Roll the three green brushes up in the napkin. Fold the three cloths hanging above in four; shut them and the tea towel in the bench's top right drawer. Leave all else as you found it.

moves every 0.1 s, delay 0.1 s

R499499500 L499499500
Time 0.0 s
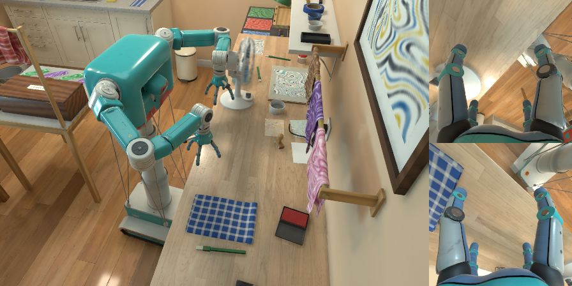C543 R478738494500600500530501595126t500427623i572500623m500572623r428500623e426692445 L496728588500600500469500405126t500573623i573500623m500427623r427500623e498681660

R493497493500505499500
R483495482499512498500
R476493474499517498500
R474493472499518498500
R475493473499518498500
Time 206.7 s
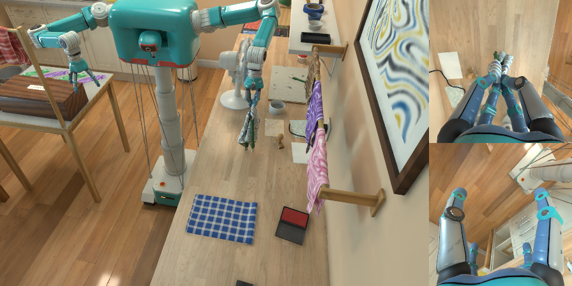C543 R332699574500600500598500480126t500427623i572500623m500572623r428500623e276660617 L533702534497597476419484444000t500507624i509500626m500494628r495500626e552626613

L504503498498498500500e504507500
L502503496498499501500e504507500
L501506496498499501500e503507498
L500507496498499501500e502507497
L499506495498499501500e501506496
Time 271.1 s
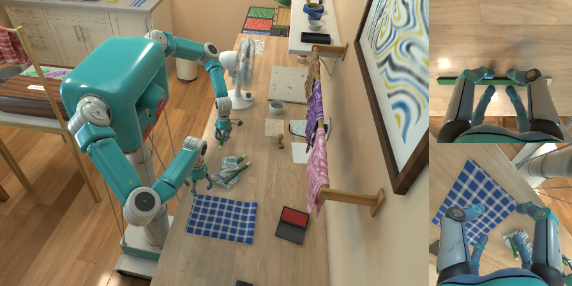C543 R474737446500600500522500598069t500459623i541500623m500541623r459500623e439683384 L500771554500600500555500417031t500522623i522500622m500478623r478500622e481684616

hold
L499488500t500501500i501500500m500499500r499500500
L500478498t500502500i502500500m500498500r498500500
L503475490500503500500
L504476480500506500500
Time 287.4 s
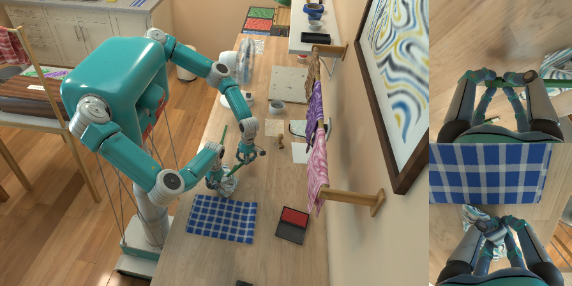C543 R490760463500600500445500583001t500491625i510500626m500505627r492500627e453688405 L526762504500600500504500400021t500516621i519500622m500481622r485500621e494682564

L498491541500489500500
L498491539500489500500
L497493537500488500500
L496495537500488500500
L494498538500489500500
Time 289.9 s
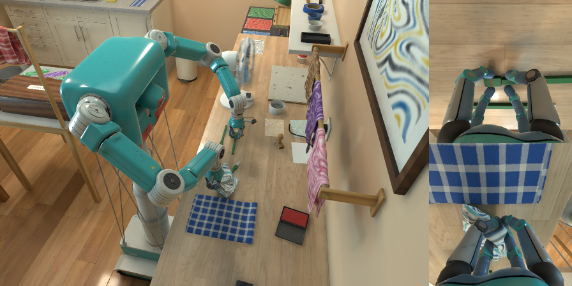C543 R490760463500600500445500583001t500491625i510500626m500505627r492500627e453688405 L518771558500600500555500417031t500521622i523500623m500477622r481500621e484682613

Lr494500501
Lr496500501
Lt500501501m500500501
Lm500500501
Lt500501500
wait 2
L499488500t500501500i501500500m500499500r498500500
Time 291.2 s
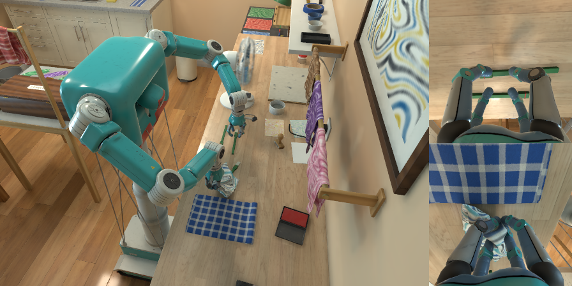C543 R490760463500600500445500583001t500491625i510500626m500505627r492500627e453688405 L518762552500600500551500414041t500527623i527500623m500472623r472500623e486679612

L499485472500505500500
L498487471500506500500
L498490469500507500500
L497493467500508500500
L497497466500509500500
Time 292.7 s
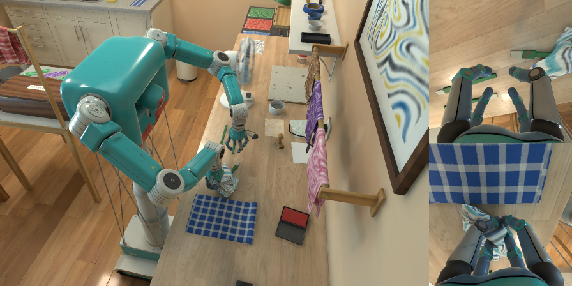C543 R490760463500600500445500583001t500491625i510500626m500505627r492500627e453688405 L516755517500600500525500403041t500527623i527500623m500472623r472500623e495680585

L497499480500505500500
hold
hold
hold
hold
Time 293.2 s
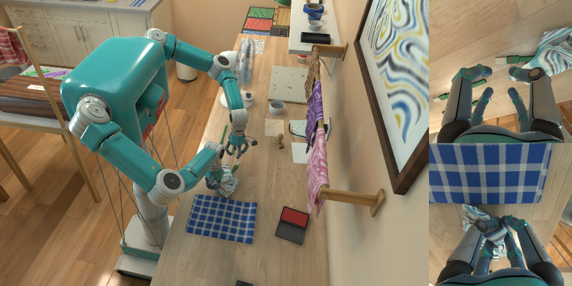C543 R490760463500600500445500583001t500491625i510500626m500505627r492500627e453688405 L516755510500600500519500402041t500527623i527500623m500472623r472500623e496680577

L498509492500498499500t500498500i499500500m500502500r502500500
L496519485500496500500t500497499i496500499m500505498r504500499
L495523482500496500500t500499500i499500500m500502500r502500500
L497522483500496499500t500498499i496500499m500504499r503500499
L497522489t500501501i501500501m500499501r499500501
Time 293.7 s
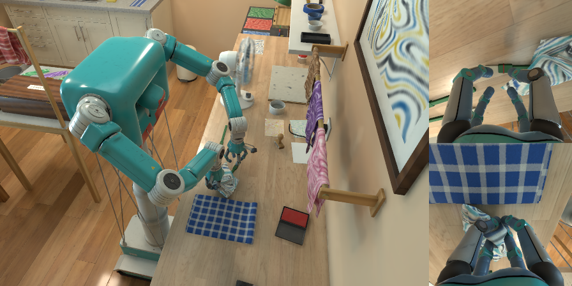C543 R490760463500600500445500583001t500491625i510500626m500505627r492500627e453688405 L515764504500600500524500403037t500525623i525500622m500475623r475500622e494684570

L497520495500499500500r499500501
L497513497t500501501
L497505496
L497501497
hold
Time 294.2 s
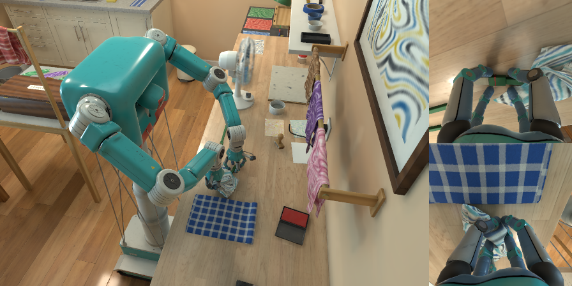C543 R490760463500600500445500583001t500491625i510500626m500505627r492500627e453688405 L514771501500600501525501403037t500525623i526500623m500475623r475500623e490689564

L498501499
Lt500501500
hold
hold
Lm500499500
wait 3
Lt500501500
Lr498500501
hold
hold
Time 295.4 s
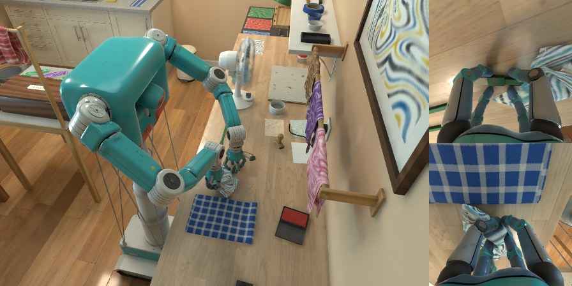C543 R490760463500600500445500583001t500491625i510500626m500505627r492500627e453688405 L513771501500600501525501403039t500526623i526500623m500474623r475500623e490689564

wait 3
Lt500497500i497500500m500503500r502500500
Lt500496500i495500500m500504500r504500500
Lt500496500m500505500
Lt500496500i495500500m500505500r504500500
Lt500496500i495500500m500505500r504500500
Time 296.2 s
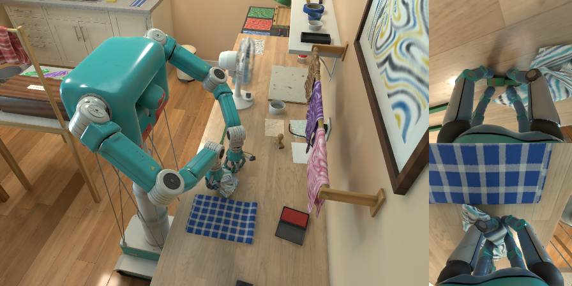C543 R490760463500600500445500583001t500491625i510500626m500505627r492500627e453688405 L513771501500600500525500403031t500522623i523500623m500478623r478500623e490689563

Lt500496500i495500500m500505500r504500500
Lt500496500i499500500m500499500r504500500
Lt500496500i501500500m500499500r504500500
Lr505500500
Lt500501500r505500500
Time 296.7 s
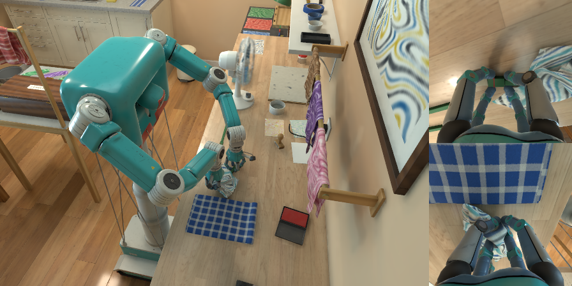C543 R490760463500600500445500583001t500491625i510500626m500505627r492500627e453688405 L513771501500600500525500403024t500517623i521500623m500479623r483500623e490689563

Lt500498499i494500498m500505498r504500498
Lt500494497i488500496m500511496r507500496
Lt500490495i484500493m500514494r511500494
Lt500491496i487500494m500512495
Li488500495
Lt500493497
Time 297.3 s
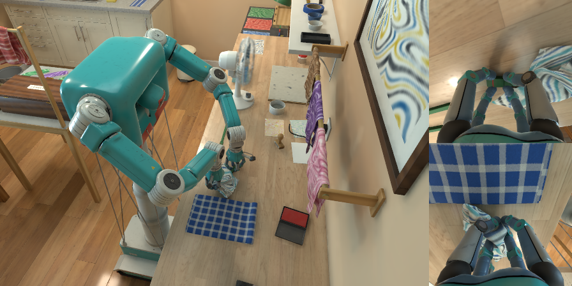C543 R490760463500600500445500583001t500491625i510500626m500505627r492500627e453688405 L513771501500600500525500403020t500515622i519500622m500481622r485500622e490689563

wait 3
L501498504
L503496508
L505496510
L505496510
Rr526500485 L505497511
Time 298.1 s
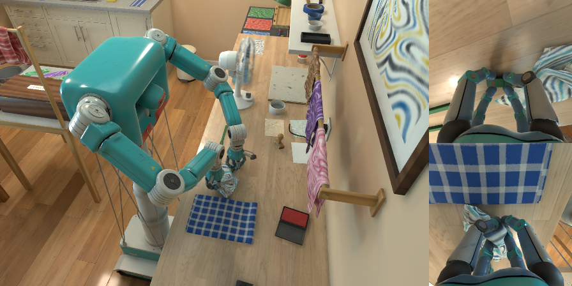C543 R490760463500600500445500583001t500491625i510500626m500505627r492500627e453688405 L515771503500600500525500403020t500515622i519500622m500481622r485500622e491688566

L505497511
L505498511
L506498511
L506498511
L505498510
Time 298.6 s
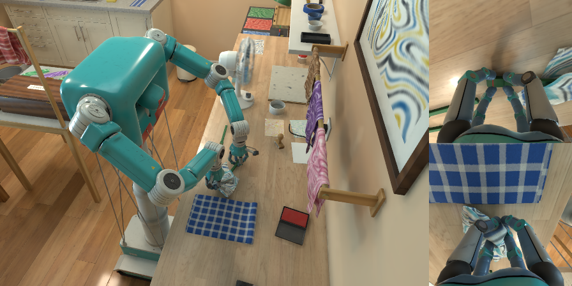C543 R490760463500600500445500583001t500491626i510500625m500505627r492500628e453688405 L518770509500600501525501403020t500515622i519500622m500481622r485500622e492687570

L504498510
L505498511
L505497511
L505498510
L503498506
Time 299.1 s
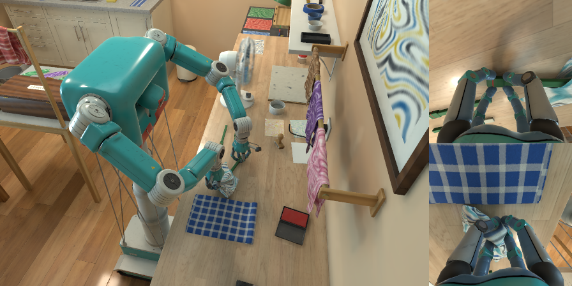C543 R490760463500600500445500583001t500491626i510500625m500505627r492500628e453688405 L521769514500600500525500403020t500515622i519500622m500481622r485500622e493687575

hold
hold
hold
L504498509
L510497518
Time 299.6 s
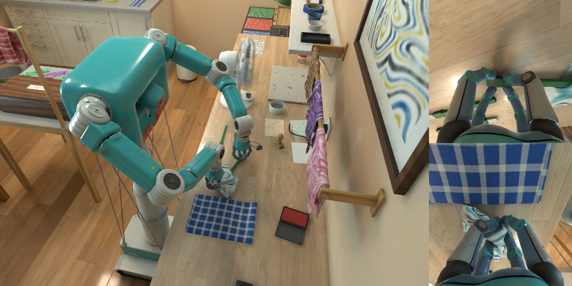C543 R490760463500600500445500583001t500491626i510500625m500505627r492500628e453688405 L522769516500600500525501403020t500515622i519500622m500481622r485500622e493686576

L512496523
L512496523
L511496523
L510496523499499500500
L508497525499495500500
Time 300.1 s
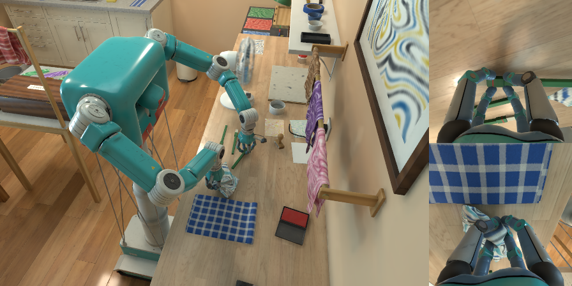C543 R490760463500600500445500583001t500491626i510500625m500505627r492500628e453688405 L529768528500600500526501403020t500515622i519500622m500481622r485500622e493684583

L506497526500491500500
L504497527500490499500
L504498528500489499500m501511495
L504498529500489500500m501511495
L504497529500489500500m501511495
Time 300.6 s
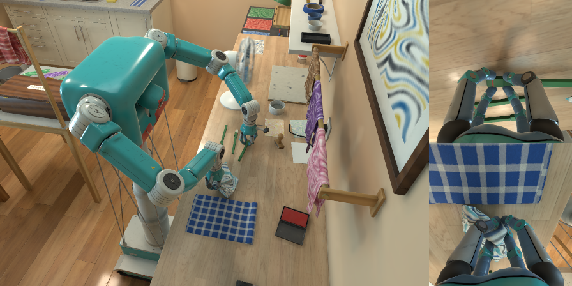C543 R490760463500600500445500583001t500491626i510500625m500505627r492500628e453688405 L532768543500600500541500409020t500515622i519500622m500481622r485500622e492683594

L503497528500489500500m501511495
L503498526500490500500m501511495
L501502517500494500500m501511495r510501495
L499506508m502511495r510501495
L498508502m502511495r510501495
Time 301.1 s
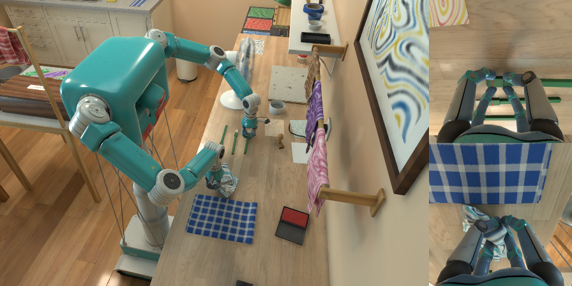C543 R490760463500600500445500583001t500491626i510500625m500505627r492500628e453688405 L534768555500600500555500417020t500515622i519500622m500481622r485500622e490681602

L499507501t500495497i491500496m501509496r508500496
L499504501t500498499i497500499m500503499r503500499
Lt500501500i501500500m500499500r499500500
Lt500502500i502500500m500498500r498500500
Lt500503500i503500500m500497500r497500500
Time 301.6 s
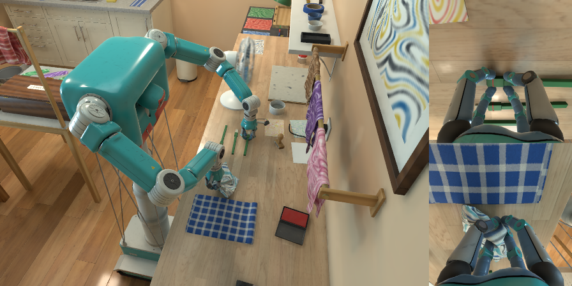C543 R490760463500600500445500583001t500491626i510500625m500505627r492500628e453688405 L534771555500600500555500417023t500516623i520500623m500480623r484500622e489683602

Lt500504500i504500500m500496500r496500500
Lt500509500i508500500m500492500r491500500
Li505500500m500494500
Li502500500m500498500
Lt500502501r497500501
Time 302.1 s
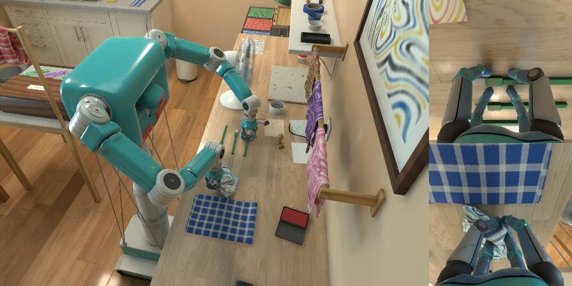C543 R490760463500600500445500583001t500491626i510500625m500505627r492500628e453688405 L534771555500600500555500417039t500526623i527500623m500473623r476500622e489683602

hold
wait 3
R503487505 L499485500t500501500i501500501m500499501r499500500
R507476509 L497473499t500504500i504500501m500496501r496500500
R508471512 L491471495t500505500i505500500m500495500r495500500
R508471512 L484476490m500496500
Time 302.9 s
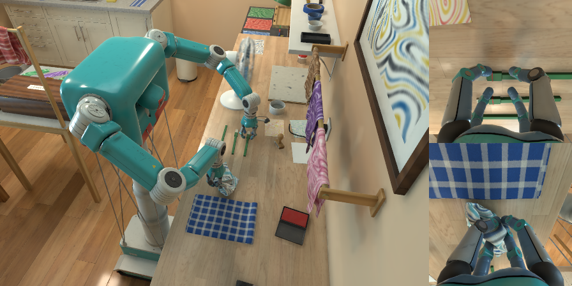C543 R492755465500600500445500583001t500491626i510500625m500505627r492500628e455686406 L533765555500600500555500416042t500528624i528500623m500472623r472500623e490680604

R508471511 L481477488
R508471511 L480477487i501500500
R508471511 L480478487
R508470510 L480478488
R507468508 L479478488
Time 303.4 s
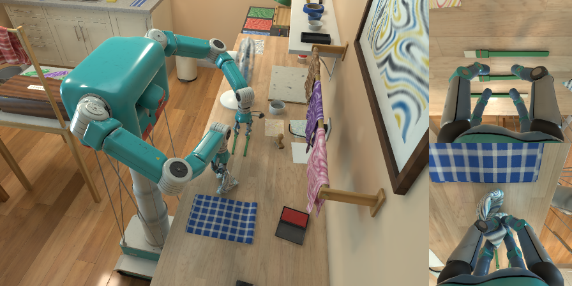C543 R497740471500600500445500583001t500491626i510500625m500505627r492500628e461679410 L524754549501600500555500417050t500532624i532500623m500469623r469500623e490675608

R507465507 L479478487
R506464506 L480478488
R506464506 L481480489
R506463506 L488486493
R506463506 L495494497
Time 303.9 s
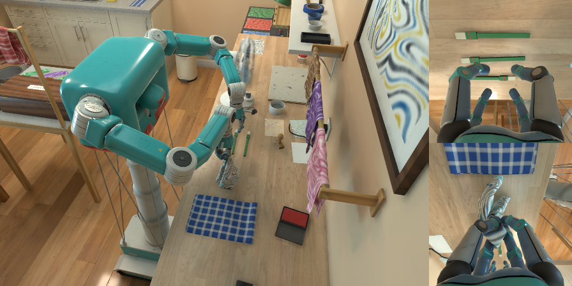C543 R501722475500600500445500583001t500491626i510500625m500505627r492500628e465670413 L514743542501600500555500417050t500532624i532500623m500469623r469500623e491671609

R506464505
R507463505
R506463506
R506463506
R506463506
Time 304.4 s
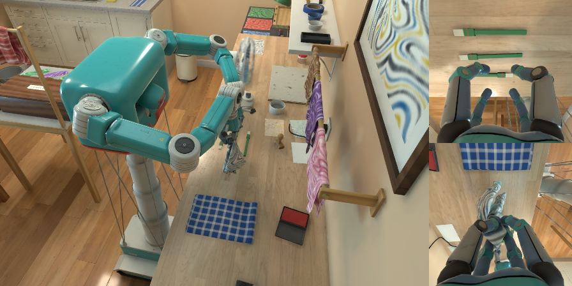C543 R505703478500600500445500583001t500491626i510500625m500505627r492500628e469659416 L513742541500600500555500417050t500532624i532500623m500469623r469500623e491671609

R506463506e505470508
R506464505e504465507
R505465504e502471507
R502478503e501484505
R500492502e501496503
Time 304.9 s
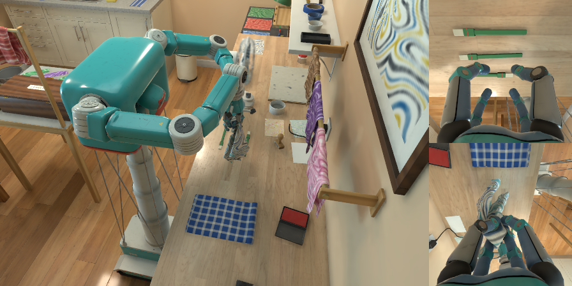C543 R508684481500600500445500583001t500491626i510500625m500505627r492500628e471644421 L513742541500600500555500417050t500532624i532500623m500469623r469500623e491671609

hold
hold
hold
hold
R499498500
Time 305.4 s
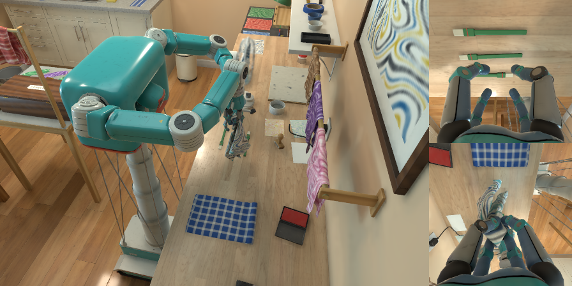C543 R509683481500600500445500583001t500491626i510500625m500505627r492500628e471643421 L513742541500600500555500417050t500532624i532500623m500469623r469500623e491670609

hold
hold
hold
hold
hold
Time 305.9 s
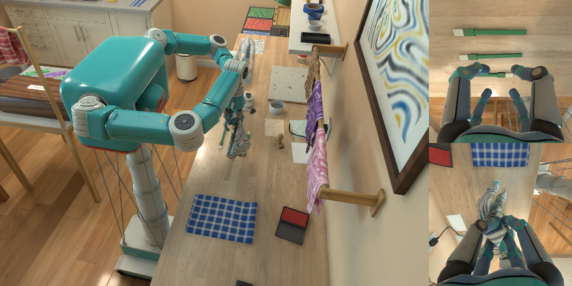C543 R509683481500600500445500583001t500491626i510500625m500505627r492500628e471643421 L513742541500600500555500417050t500532624i532500623m500469623r469500623e491670609

hold
hold
hold
hold
hold
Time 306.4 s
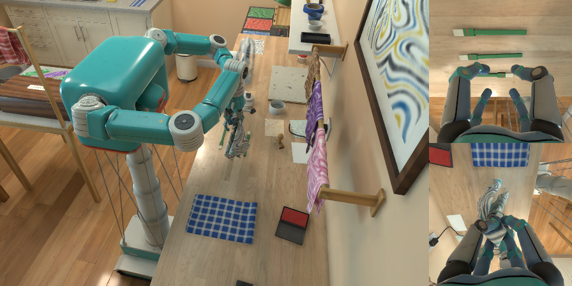C543 R509683481500600500445500583001t500491626i510500625m500505627r492500628e471643421 L513742541500600500555500417050t500532624i532500623m500469623r469500623e491670609

hold
hold
hold
hold
hold
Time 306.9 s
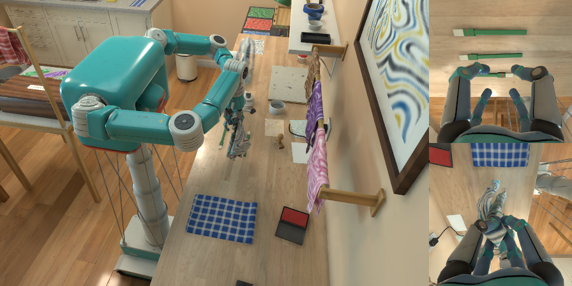C543 R509683481500600500445500583001t500491626i510500625m500505627r492500628e471643421 L513742541500600500555500417050t500532624i532500623m500469623r469500623e491670609

hold
hold
hold
hold
hold
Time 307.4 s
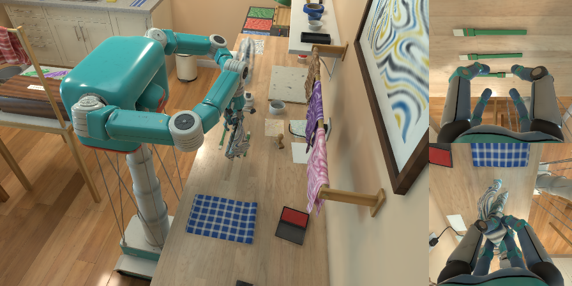C543 R509683481500600500445500583001t500491626i510500625m500505627r492500628e471643421 L513742541500600500555500417050t500532624i532500623m500469623r469500623e491670609

hold
hold
hold
hold
hold
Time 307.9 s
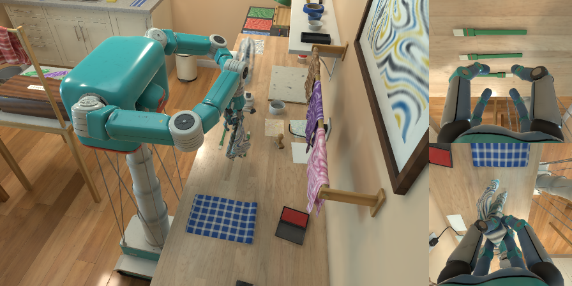C543 R509683481500600500445500583001t500491626i510500625m500505627r492500628e471643421 L513742541500600500555500417050t500532624i532500623m500469623r469500623e491670609

hold
hold
hold
hold
hold
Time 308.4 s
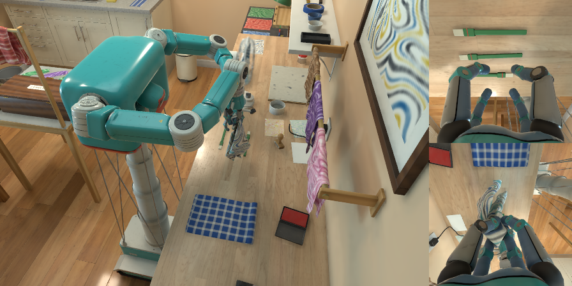C543 R509683481500600500445500583001t500491626i510500625m500505627r492500628e471643421 L513742541500600500555500417050t500532624i532500623m500469623r469500623e491670609

hold
hold
L500495493493500502500t500497500i497500500m500503500r503500500
L500491486486500503500t500496499i495500499m500505499r505500499
L501489484483500503500t500497500i497500500m500502500r502500500
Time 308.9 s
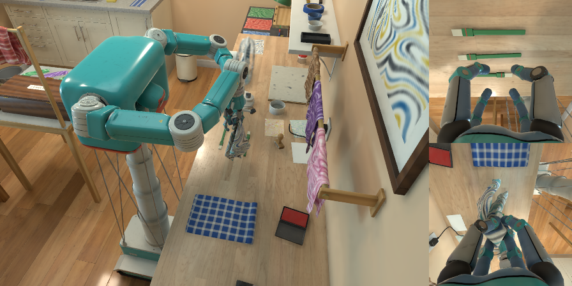C543 R509683481500600500445500583001t500491626i510500625m500505627r492500628e471643421 L513741540499600496555497417049t500531624i531500623m500469623r469500623e491670609

L500489484482500503500t500499500
L501489484483500504500
L501489484483500504500
L501489483482500503500
L500490484482500503500
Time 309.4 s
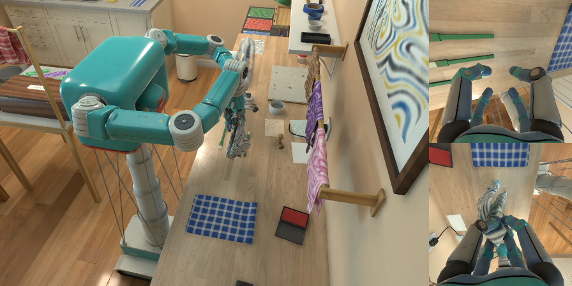C543 R509683481500600500445500583001t500491626i510500625m500505627r492500628e471643421 L514736530492594465556475421044t500529623i529500623m500471623r471500623e487673614

L500490484483500503500
L501490483483500504500
L501490483483500504500
L500491484484500503500
L500494490489500501500
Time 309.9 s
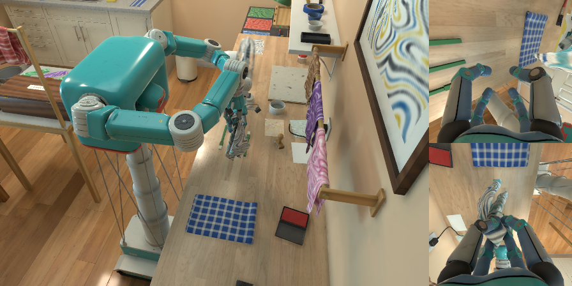C543 R509683481500600500445500583001t500491626i510500625m500505627r492500628e471643421 L514731521487577438559456432044t500529623i529500623m500471623r471500623e484679615

hold
L499498500
hold
hold
hold
R499499500500494500500 L499496501499500501500
